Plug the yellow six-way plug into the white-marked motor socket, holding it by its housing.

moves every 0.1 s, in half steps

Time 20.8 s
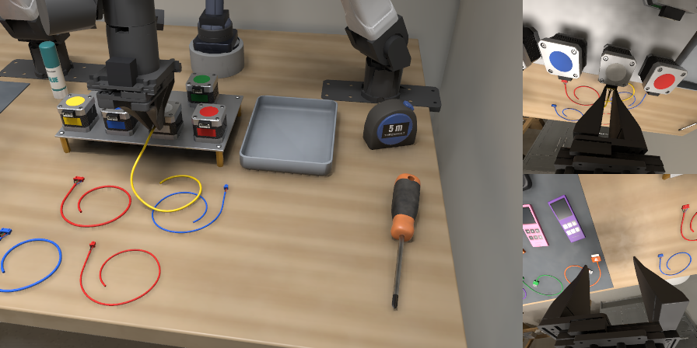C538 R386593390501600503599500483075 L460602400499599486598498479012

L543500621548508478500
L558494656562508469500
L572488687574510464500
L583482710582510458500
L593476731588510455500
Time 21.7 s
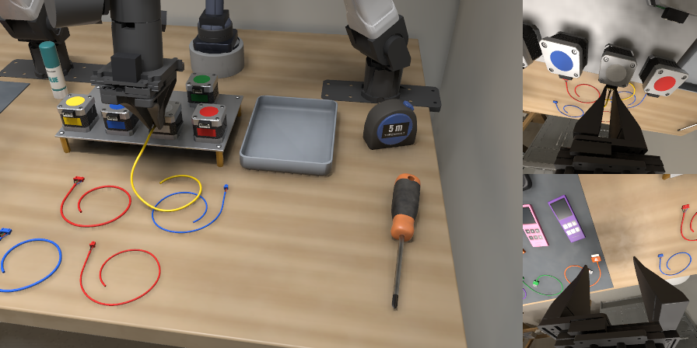C538 R386593390501600503599500483075 L461601402496599483598500478012

hold
hold
hold
L575488682580510458500
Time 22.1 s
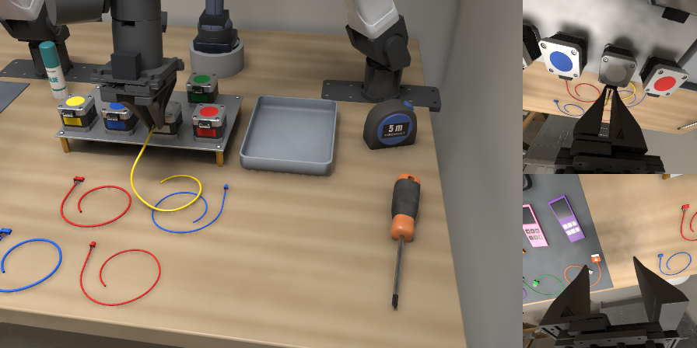C538 R386593390501600503599500483075 L461602401497598482598499478012

L540502606554506472500
L515506547533504485500
L496504499511500497540
L494482483503498500540
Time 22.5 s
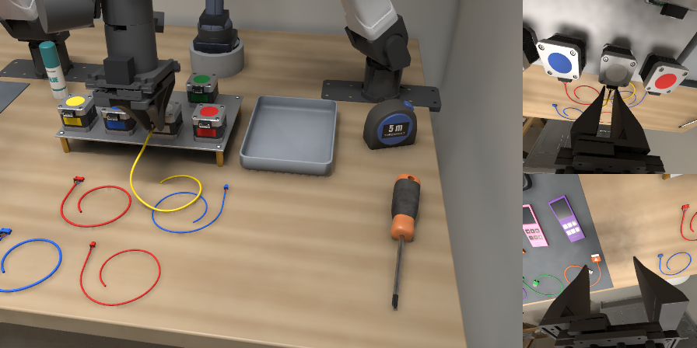C538 R386593390501600504599500483075 L459602399499598482597497478027

L497454477499496501540
L502428482497498503537
L503422483494498503500
L503432486
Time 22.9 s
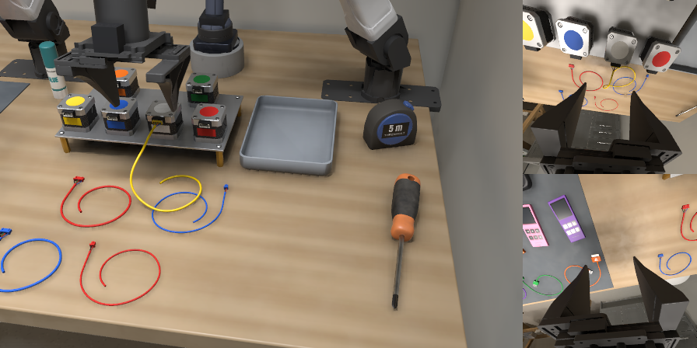C538 R386593390501600503599500483075 L459590395498598479598497479075

L504450490496500501500
L503472494497500500500
hold
hold
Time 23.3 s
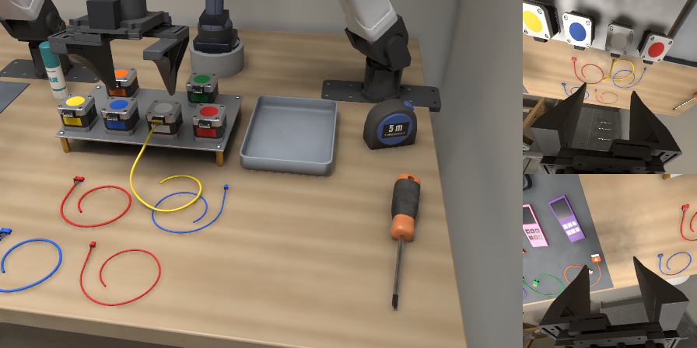C538 R386593390501600503599500483075 L459585395498598478598497479075

hold
hold
hold
hold
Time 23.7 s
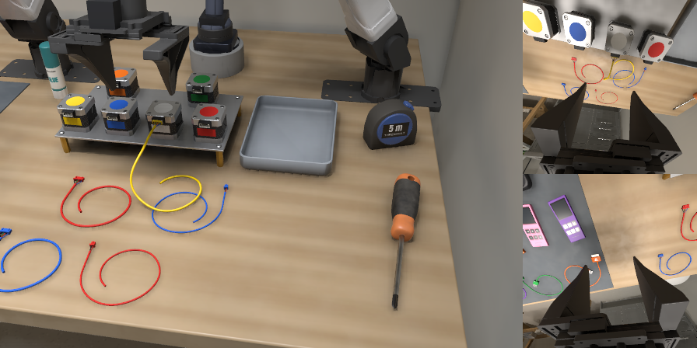C538 R386593390501600503599500483075 L459585395498598478598497479075

hold
hold
hold
hold
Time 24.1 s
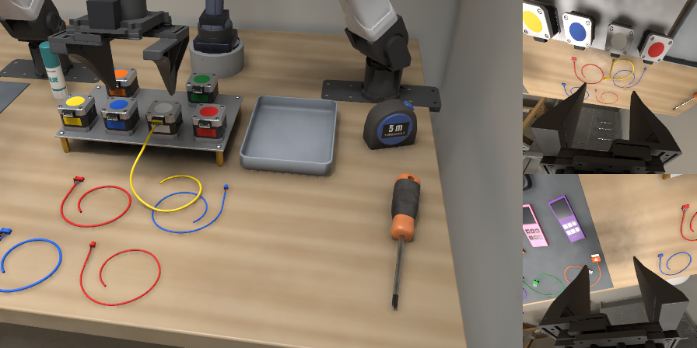C538 R386593390501600503599500483075 L459585395498598478598497479075

done
